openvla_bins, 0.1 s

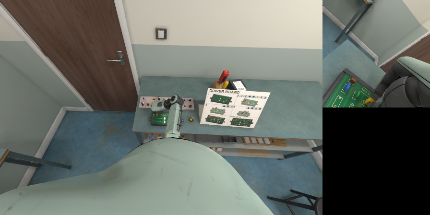R -35 44 1015, -5 37 93, -98 -17 2, 0, tips 20 44 149, 22 67 151, 8 54 76, -14 51 67. Base. Camera 936, 0 -54 -84

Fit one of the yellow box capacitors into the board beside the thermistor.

128 128 128 128 128 127 0 128 128 128 128 128 128 128 128 128 128 128 128 128 128 128
